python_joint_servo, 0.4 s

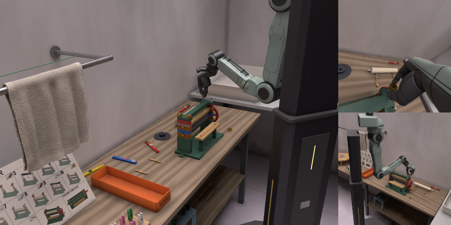R joints -22 0 114 -14 -79 21, 543 154 259, 0 0 -100, 100 -2 0, 9, tips 19 37 148, 21 76 150, 8 54 76, -14 52 67. Torso joints 827. Base. Camera -1038 856 866, 88 -27 -39, -31 -95 -3
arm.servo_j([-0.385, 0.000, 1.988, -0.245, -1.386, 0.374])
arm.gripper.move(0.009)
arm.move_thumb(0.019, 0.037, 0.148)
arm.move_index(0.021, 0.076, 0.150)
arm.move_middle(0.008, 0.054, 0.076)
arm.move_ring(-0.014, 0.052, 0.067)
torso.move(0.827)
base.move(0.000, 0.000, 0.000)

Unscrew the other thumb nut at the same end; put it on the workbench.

arm.servo_j([-0.251, -0.019, 2.055, -0.170, -1.408, 0.251])
arm.gripper.move(0.000)
arm.move_thumb(0.021, 0.051, 0.144)
arm.move_index(0.024, 0.061, 0.145)
